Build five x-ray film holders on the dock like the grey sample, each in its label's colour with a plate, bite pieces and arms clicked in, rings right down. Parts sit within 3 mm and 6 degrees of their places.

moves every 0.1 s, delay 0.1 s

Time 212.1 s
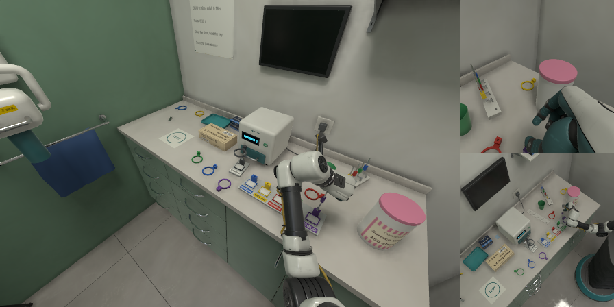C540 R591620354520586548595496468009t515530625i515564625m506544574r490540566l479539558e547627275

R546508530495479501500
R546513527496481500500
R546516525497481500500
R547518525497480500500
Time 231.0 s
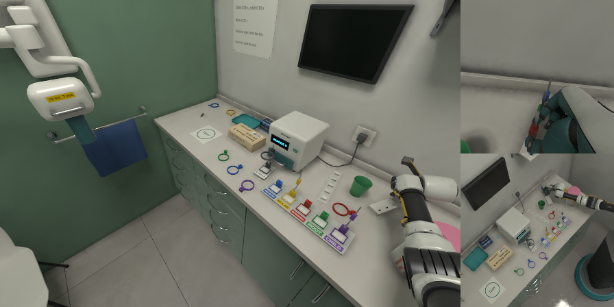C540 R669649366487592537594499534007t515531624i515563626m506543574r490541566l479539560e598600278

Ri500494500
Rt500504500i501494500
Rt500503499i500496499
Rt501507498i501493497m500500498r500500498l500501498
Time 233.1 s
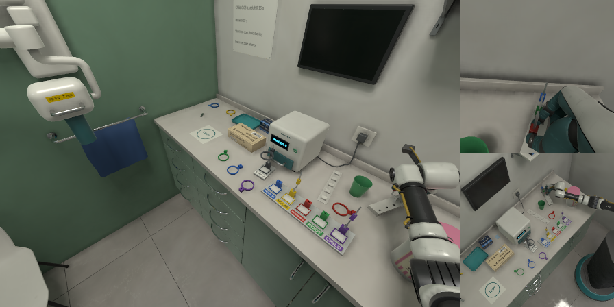C540 R658638364488594533598505521002t515535624i516558626m507545562r490542556l478541551e598604273

R440491494494523503500
R437493497497525500500
R437494501501525498500
R437497504504524497500
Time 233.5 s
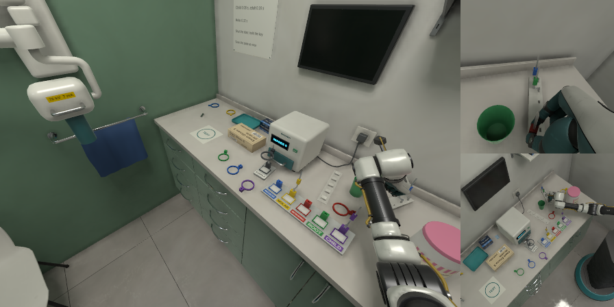C540 R638635363497595532599506491002t515535624i516558626m507545562r490542556l478541551e589611276

R437499506505524496500
R436502505505524496500
R436503503505524496500
R436501499504525496500
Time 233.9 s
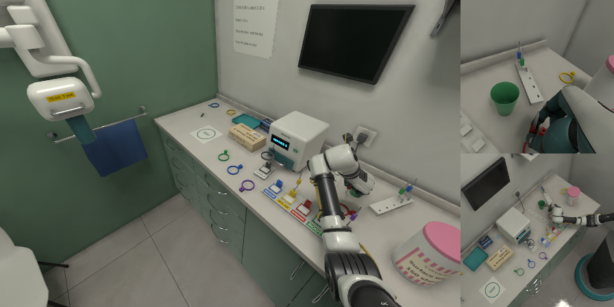C540 R610636365516591537589503454002t515535624i516558626m507545562r490542556l478541551e561618285

R439498497503525496500
R446496496502522496500
R455495495500518497500
R468498495500513498500
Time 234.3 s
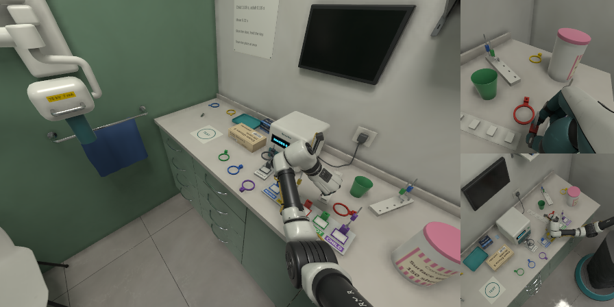C540 R590635364531589533572500431002t515535624i516558626m507545562r490542556l478541551e546616290

R480502497500508499500
R490502498
R496500498499501500500
hold
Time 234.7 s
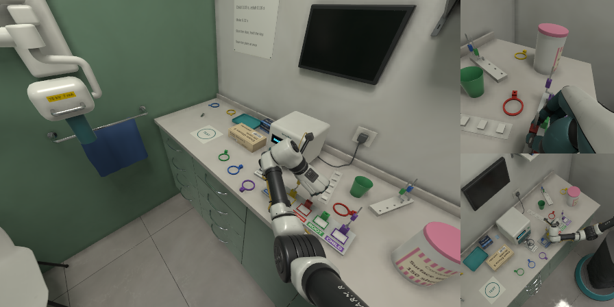C540 R583636363536589529564499424002t515535624i516558626m507545562r490542556l478541551e539613292

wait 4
R500499500
hold
hold
hold
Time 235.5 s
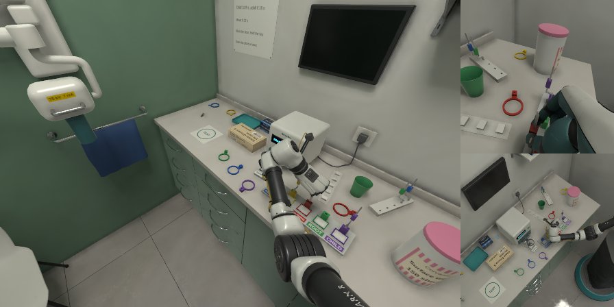C540 R584637363536589529565498424002t515535624i516558626m507545562r490542556l478541551e539613292

R499499499501501500500
R499501498501501501500
R499502498501501501500
R500503498
R499503499
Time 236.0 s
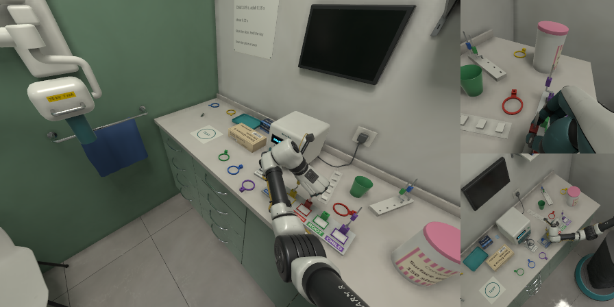C540 R584638363535589529564500423002t515535624i516558626m507545562r490542556l478541551e540613292

R499503499
R499503499
R499503499
R499503499
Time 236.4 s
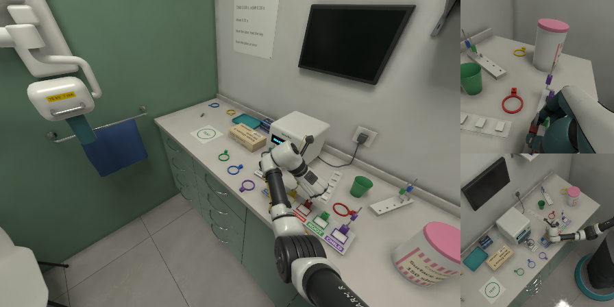C540 R584640363535589529564500423002t515535624i516558626m507545562r490542556l478541551e540614292

R499503499
R499502499
hold
R499499498
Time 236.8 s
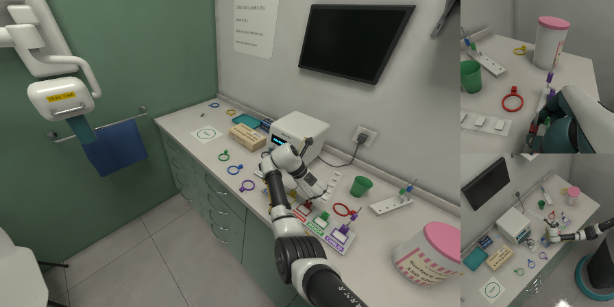C540 R584641363535589529564500423002t515535624i516558626m507545562r490542556l478541551e540614292

hold
hold
R499501499t502515495i502486495m500500501
R498503499t504524490i504477490r500500501l500500501
R498505499t504530486i505471485r500501500
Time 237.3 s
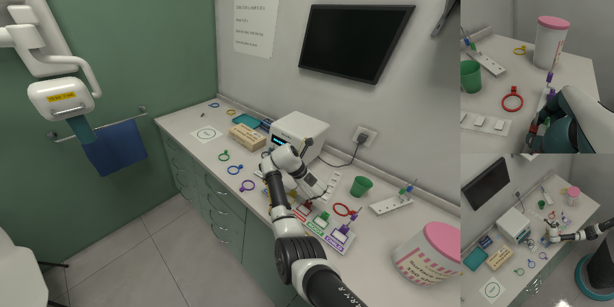C540 R584642363536589529563500423001t516535624i516558626m507545563r490542556l478541551e540614291

R498508498i506471485
R498510498i505470485l500500499
R497511498
R497508498
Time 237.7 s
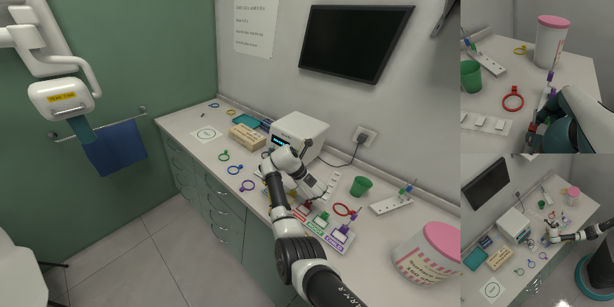C540 R584643363536588530563500423000t517536624i517557625m507545563r490543556l478542551e540614292

R498504498
hold
R498504499
hold
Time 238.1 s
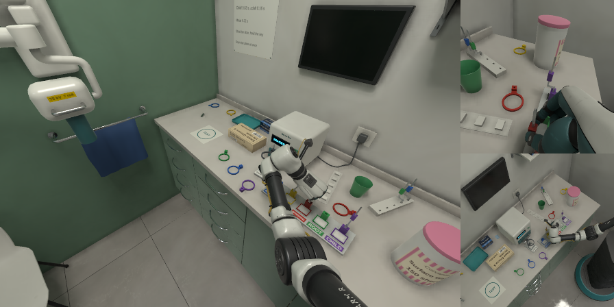C540 R584643363536588530563500423000t518536624i517557626m507545563r490543556l478541551e540614292

hold
R499498499500500500500
hold
hold
hold
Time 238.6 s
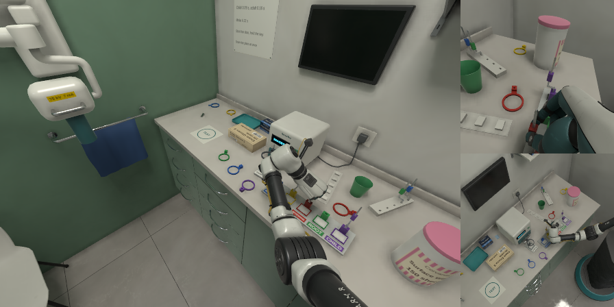C540 R584642363536588530563500423000t517536624i517558626m507545563r490543556l478541551e540614291

R499498499
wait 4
Rt501515495i502484494
Rt501500500i500499500
Rt500498500i500502500
Rt500496500i500504500
Rt500495500i500505500m500500502r500499502l500499501
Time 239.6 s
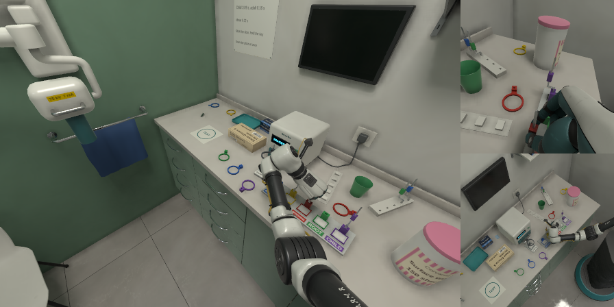C540 R584642363536588529563500423003t516534624i516559626m507545563r490543556l478541551e540614291

Rt499496500i499504499m500501504r500500504l501497503
Rt499498500m500500505r500499504l501498505
Rm500497505
R497496497m500497505r500497504
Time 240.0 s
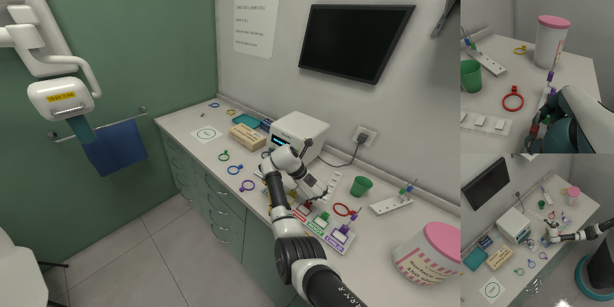C540 R584642363536589530563500423010t515530624i516564625m507545568r490542560l478539555e540614291

R494493494m500499504r500498504l500501503
R491488491500497500500m500501503r500499504
R491481488501491499500m500500502l500500502
R496481484501484497500m499501502r500500502l500500501
